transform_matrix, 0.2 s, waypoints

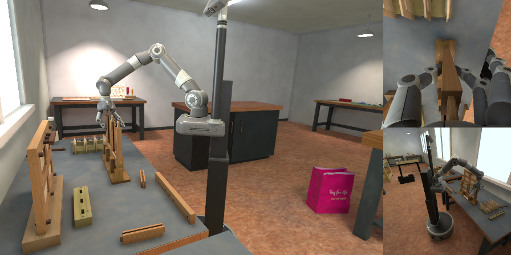R 645 -4 219, -3 -3 -100, -84 -55 4, 17, tips 0 -21 175, 30 95 176, 0 19 177, -30 98 175. Base. Camera -32 1397 567, 8 -97 -22, -99 -9 5
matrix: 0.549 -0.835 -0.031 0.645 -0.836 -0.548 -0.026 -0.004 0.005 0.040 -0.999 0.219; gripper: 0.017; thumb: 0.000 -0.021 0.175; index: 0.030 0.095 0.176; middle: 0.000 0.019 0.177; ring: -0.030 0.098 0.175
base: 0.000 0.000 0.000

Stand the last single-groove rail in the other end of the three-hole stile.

matrix: 0.549 -0.835 -0.032 0.644 -0.836 -0.548 -0.025 -0.003 0.003 0.040 -0.999 0.217; gripper: 0.002; thumb: 0.000 -0.013 0.174; index: 0.030 0.094 0.176; middle: 0.000 0.008 0.174; ring: -0.030 0.097 0.175
